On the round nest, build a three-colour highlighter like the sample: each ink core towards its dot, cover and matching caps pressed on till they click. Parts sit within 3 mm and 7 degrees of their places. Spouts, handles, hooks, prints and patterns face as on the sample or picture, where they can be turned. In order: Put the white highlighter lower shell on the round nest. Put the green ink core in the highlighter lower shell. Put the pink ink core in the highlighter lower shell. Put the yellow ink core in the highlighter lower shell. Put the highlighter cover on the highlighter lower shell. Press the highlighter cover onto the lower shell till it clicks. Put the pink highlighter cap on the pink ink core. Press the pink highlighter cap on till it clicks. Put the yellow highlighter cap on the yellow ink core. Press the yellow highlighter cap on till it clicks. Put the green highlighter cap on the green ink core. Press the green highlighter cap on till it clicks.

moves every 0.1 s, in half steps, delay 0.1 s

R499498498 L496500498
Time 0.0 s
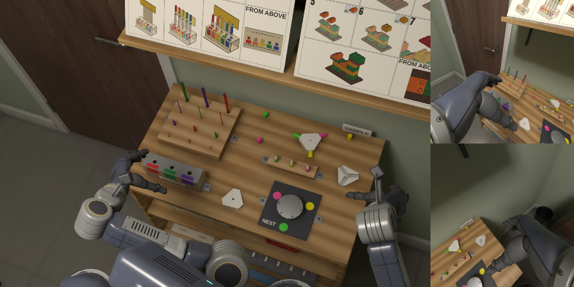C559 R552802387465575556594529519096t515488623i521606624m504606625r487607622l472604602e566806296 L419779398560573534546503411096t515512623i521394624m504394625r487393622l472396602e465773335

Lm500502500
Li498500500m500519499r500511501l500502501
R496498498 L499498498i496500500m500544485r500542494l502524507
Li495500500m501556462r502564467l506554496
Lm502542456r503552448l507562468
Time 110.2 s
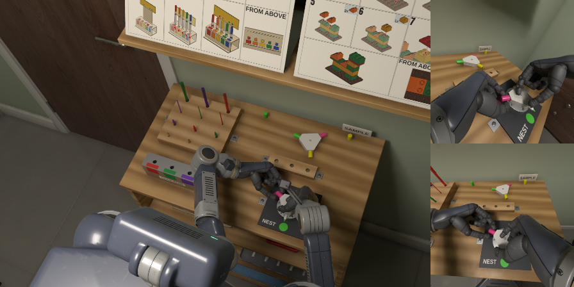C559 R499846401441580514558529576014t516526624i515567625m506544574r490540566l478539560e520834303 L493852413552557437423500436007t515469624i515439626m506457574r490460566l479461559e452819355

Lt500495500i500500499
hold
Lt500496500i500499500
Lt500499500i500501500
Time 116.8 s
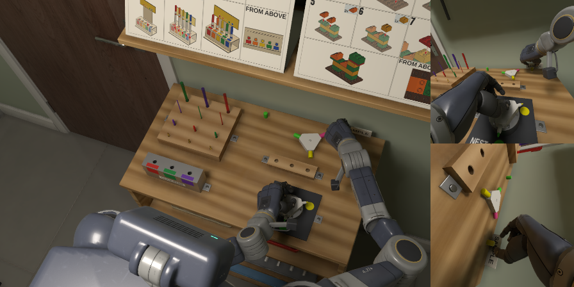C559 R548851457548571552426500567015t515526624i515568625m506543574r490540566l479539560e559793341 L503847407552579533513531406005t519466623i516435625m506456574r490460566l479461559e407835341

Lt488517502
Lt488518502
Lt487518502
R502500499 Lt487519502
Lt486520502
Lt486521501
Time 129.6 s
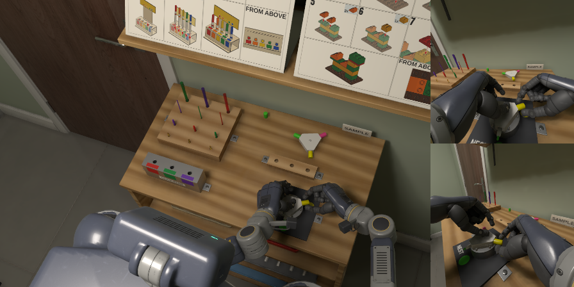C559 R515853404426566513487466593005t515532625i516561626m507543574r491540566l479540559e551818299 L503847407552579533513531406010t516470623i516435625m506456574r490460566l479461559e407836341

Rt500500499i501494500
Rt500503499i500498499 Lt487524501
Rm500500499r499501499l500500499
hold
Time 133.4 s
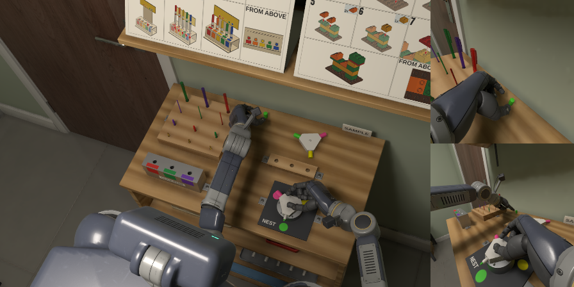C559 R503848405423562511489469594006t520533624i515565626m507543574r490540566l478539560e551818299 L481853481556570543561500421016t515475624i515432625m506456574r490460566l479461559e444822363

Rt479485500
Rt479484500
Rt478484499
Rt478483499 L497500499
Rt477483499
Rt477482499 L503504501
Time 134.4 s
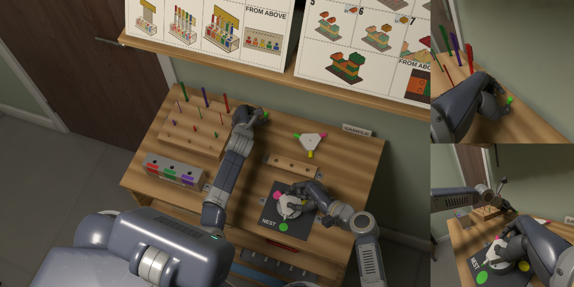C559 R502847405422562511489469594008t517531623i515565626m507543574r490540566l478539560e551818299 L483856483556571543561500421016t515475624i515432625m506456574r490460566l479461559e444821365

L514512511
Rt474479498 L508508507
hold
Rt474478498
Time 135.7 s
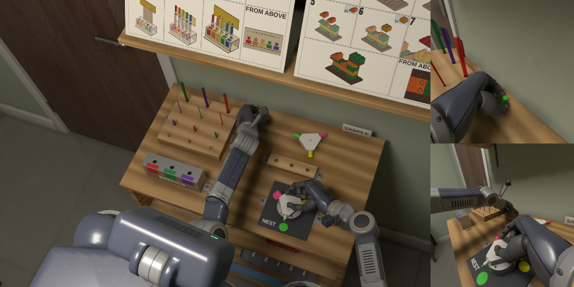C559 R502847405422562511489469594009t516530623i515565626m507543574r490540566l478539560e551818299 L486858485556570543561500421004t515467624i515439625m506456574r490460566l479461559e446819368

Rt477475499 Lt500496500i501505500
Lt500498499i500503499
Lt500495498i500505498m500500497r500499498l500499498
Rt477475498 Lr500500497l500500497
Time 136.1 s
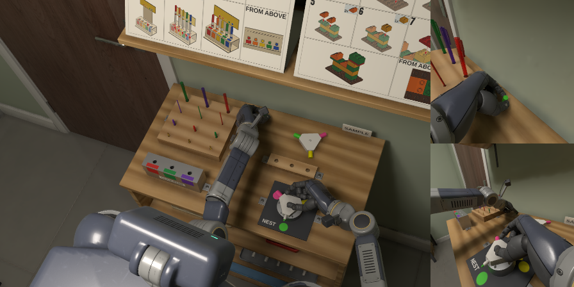C559 R502847405422562511489469594009t517530624i515565626m507543574r490540566l478539560e551818299 L486858485556570543561500421002t515466625i516441626m506456574r490460566l479461559e446819368

Lt501492498i501506498m500500497
Rt478475498 Lm500500497r500500497l500500498
Rt478474498 Lm500500497r500500497l501499498
hold
Rt478474498 Lm500500497r500499498l500499498
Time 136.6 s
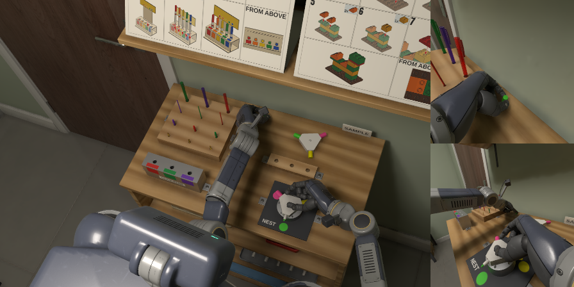C559 R502847405422562511489469594009t517530624i515565626m507543574r490540566l478539560e551818299 L486858485556570543561500421001t515465624i516441625m507456569r490460561l479460555e446819368

L500494500501500502500
L501482497502502504500
Rt479474499 L501470493505508506500
L501462484509516514500
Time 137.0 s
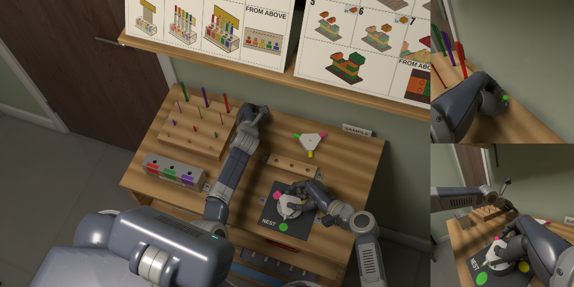C559 R502847405422562511489469594010t517529624i515565626m507543574r490540566l478539560e551818299 L486855485556571543560502420001t515465624i516441625m507456567r490459560l478459554e446819368

L501454475514522520500
L503450470517526521500
L502454463515528522500
L503458461515526522500
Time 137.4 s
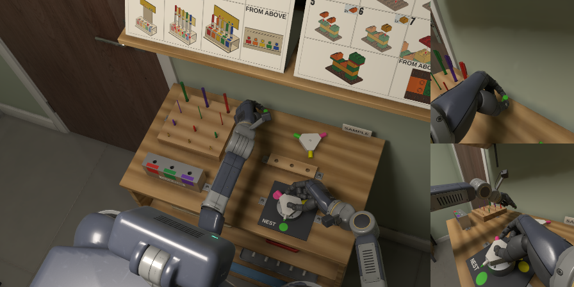C559 R502847405422562511489469594010t517529624i515565626m507543574r490540566l478539560e551818299 L486845479552574542544519412001t515465624i516441625m507456567r490459559l478459554e442823363

L503462456518526523500
Rt479474499 L502466454518528523500
L503470452515528522500
Rt480474499 L504472449515526522500
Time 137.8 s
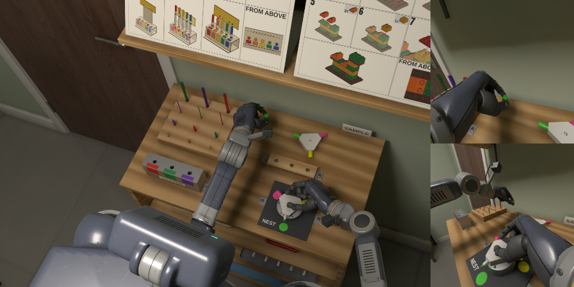C559 R502847405422562511489469594010t517529624i515565626m507543574r490540566l478539560e551818299 L487838469548578541521536409001t515465624i516441625m507456567r490459559l478459554e434829357

L503476447517526521500
L502478445517526521500
L502480445515526522500
L504484445515526522500
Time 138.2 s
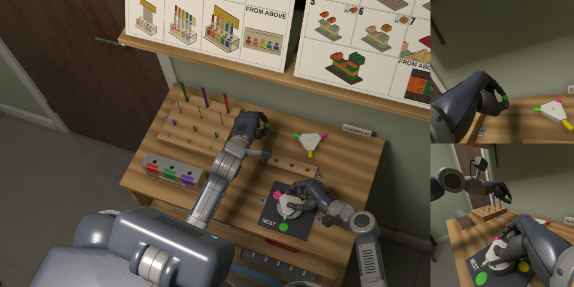C559 R502847405422562511489469594010t518529624i515565626m507543574r490540566l478539560e551818299 L487832458543580542496548412001t515465624i516441625m507456567r490459559l478459554e425833352

L503488443517526521500
L503488443517528521500
L503490443516528523500
L503494443516526523500
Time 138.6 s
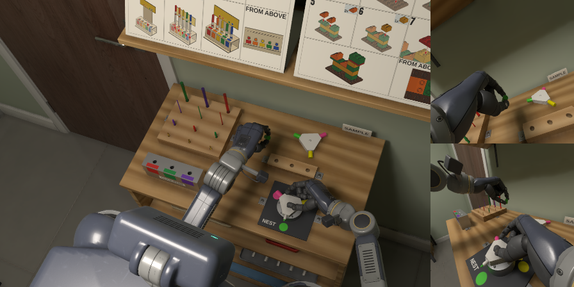C559 R502847405422562511489469594010t518529624i515565626m507543574r490540566l478539560e551818299 L488829445538581544470556422001t515465624i516441625m507456567r490459559l478459554e417835348

L505496442515526522500
L505496442515526522500
L502498441517526521500
Rt480474498 L502502441517526521500
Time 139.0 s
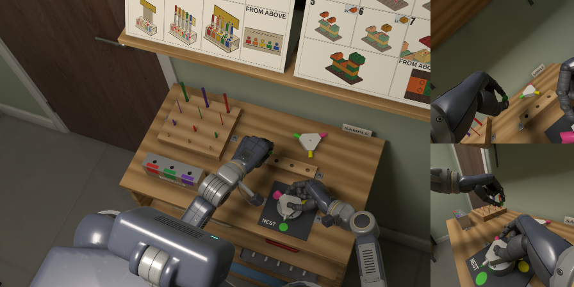C559 R502847405422562511489469594010t518529624i515565626m507543574r490540566l478539560e551818299 L489828432533582547447557438001t515465624i516441625m507456567r490459559l478459554e409836344

L504504440515526522500
L505506442516526523500
R498522496500498496500 L505508442516526523500
L505510442515526522500
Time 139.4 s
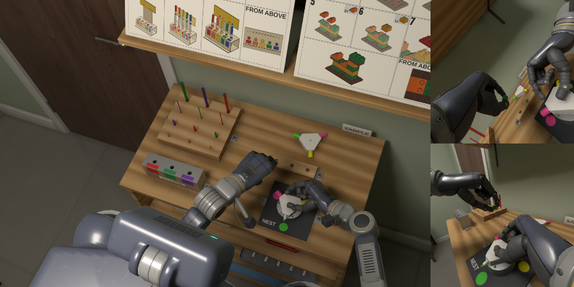C559 R502847405422562511489469594010t518529623i515565626m507543574r490540566l478539560e551818299 L489829420528581552427553457001t515465624i516441625m507456567r490459559l478459554e402836340

L505510442515528522500
L505514442515526522500
Rt479475500 L505516442515526522500
Rt479476500 L506518444515526522500
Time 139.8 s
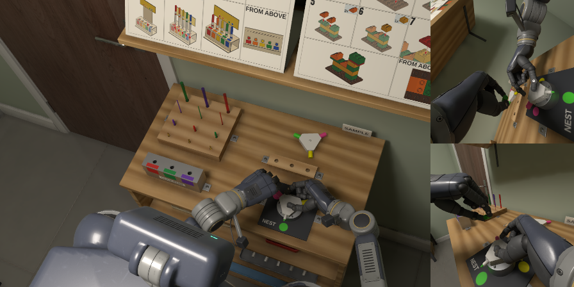C559 R502847405422562511489469594010t518529623i515565626m507543574r490540566l478539560e551818300 L490832407526579556412544479001t515465624i516441625m507456567r490459559l478459554e396835337

L507522446515526522500
L505526446516526523500
L506530448518528523500
L506534453517526521500
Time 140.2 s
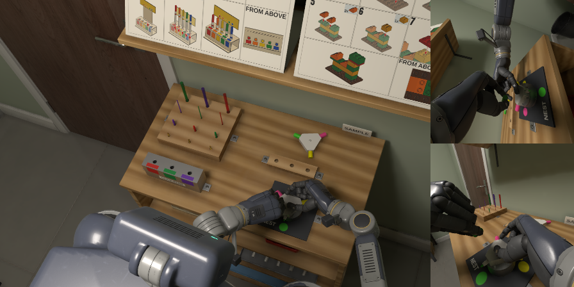C559 R502847405422562511489469594010t518529623i515565626m507543574r490540566l478539560e551818299 L492837395524576560404529502001t515465624i516441625m507456567r490459559l478459554e391834336

L506538457515526522500
Rt478476500 L508544463515526522500
L507546470515524522500
Rt478477500 L507542479513522518500
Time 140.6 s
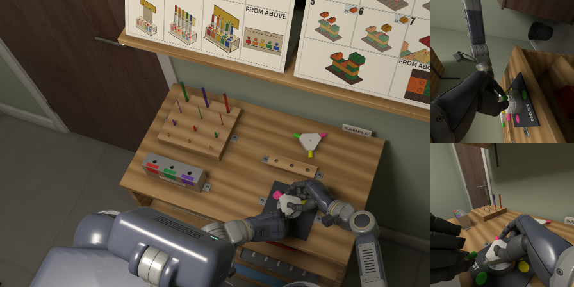C559 R502847405422562511489469594010t518530624i515565626m507543574r490540566l478539560e551818299 L493846387525572565404511524001t515465624i516441625m507456567r490459559l478459554e387833337

L505534487509518514500
L504524494507510510500
Rt478476498 L502512499503506505500
L500504500
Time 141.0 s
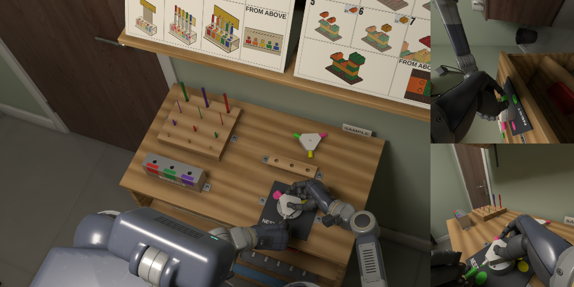C559 R502847405422562511489469594009t518530625i515565626m507543574r490540566l478539560e551818299 L494852384525570567406500535001t515465624i516441625m507456567r490459559l478459554e387833338

hold
Rt478476498
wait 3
Rt478476499
L503500501
hold
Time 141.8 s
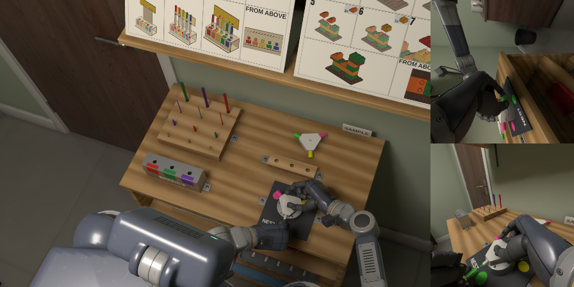C559 R502847405422562511489469594010t518530623i515565626m507543574r490540566l478539560e551818299 L494852384525570567407500536001t515465624i516441625m507456567r490459559l478459554e387833338

L500500500
hold
Rt477476499
L501498506502502499500
L504498513502504499500
L506498517
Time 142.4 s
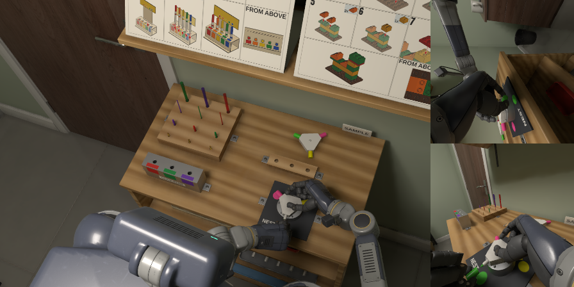C559 R502847405422562511489469594010t518530623i515565626m507543574r490540566l478539560e551818299 L495852385526570567407500536001t515465624i516441625m507456567r490459559l478459554e388833338

L506498517500502500500
L505500515
Rt477476499 L504502513
L503500512
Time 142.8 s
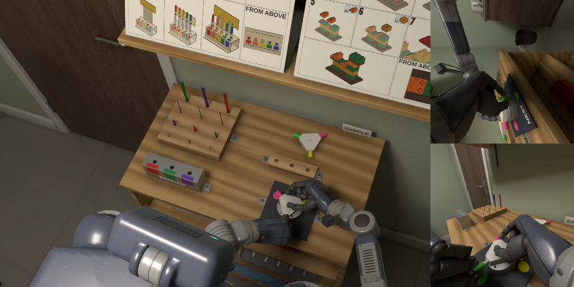C559 R502847405422562511489469594010t518529624i515565626m507543574r490540566l478539560e551818299 L496852388527569567407500538001t515465624i516441625m507456567r490459559l478459554e390834338

L504500507
L502500504
hold
hold
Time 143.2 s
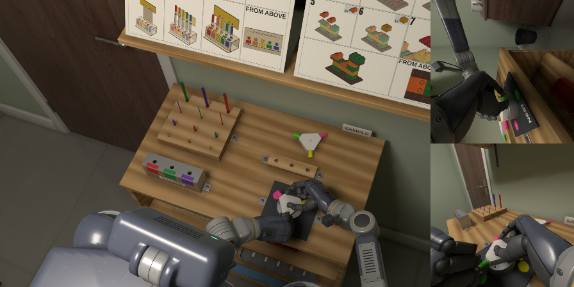C559 R502847405422562511489469594010t518529624i515565626m507543574r490540566l478539560e551818299 L497852390527570567407500538001t515465624i516441625m507456567r490459559l478459554e392834338

Lt501495499i501505499
Lt500498500i500502500
Lt500501500i500499500
Lt500502500i500498500
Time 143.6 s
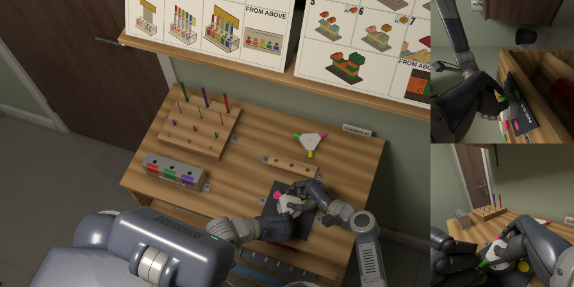C559 R502847405422562511489469594010t518529624i515565626m507543574r490540566l478539560e551818299 L497852390527569567407500538002t515466625i516441626m507456567r490459559l478459554e392834338

Lt500503499i500497499
Lt500504500i499496500
Lt500504500i499496500m500500502r500500502l500500502
Lm500499503
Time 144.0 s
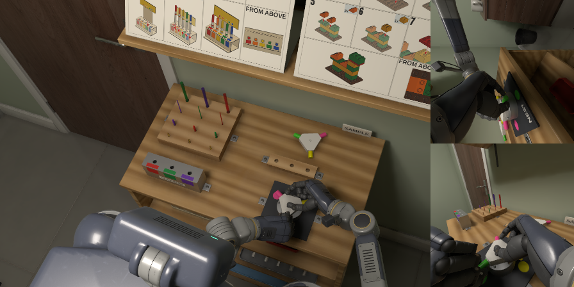C559 R502847405422562511489469594010t518529624i515565626m507543574r490540566l478539560e551818299 L497852390527569567407500538008t515469624i515437625m507456567r490459559l478459554e392834338

Lt500502500i500498500m500499504
Lr500500502l500500502
hold
Lm500500502r500500502
Lr500500502l500500501
